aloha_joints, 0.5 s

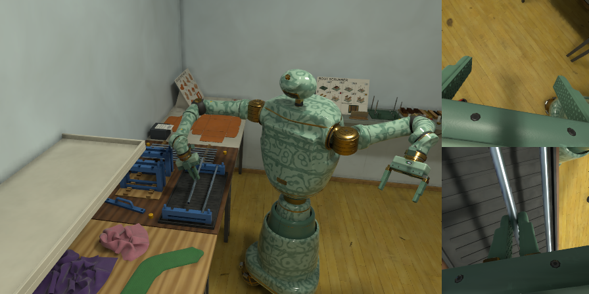R joints 98 65 -106 97 -96 91 140, 436 -321 101, -24 32 -92, -58 71 40, 10. L joints 87 147 -63 130 140 -70 -9, 244 526 342, 63 0 -78, -18 -97 -15, 110. Torso joints 288. Base. Camera 1373 757 1004, -64 -62 -46, -70 71 2
[1.513, 2.559, -1.103, 2.263, 2.437, -1.229, -0.156, 1.00, 1.714, 1.129, -1.845, 1.689, -1.667, 1.596, 2.449, 0.09, 0.288, 0.000, 0.000, 0.000]

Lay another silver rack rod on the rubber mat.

[1.514, 2.559, -1.103, 2.262, 2.437, -1.229, -0.157, 1.00, 1.663, 1.074, -1.835, 1.642, -1.648, 1.540, 2.516, 0.00, 0.288, 0.000, 0.000, 0.000]
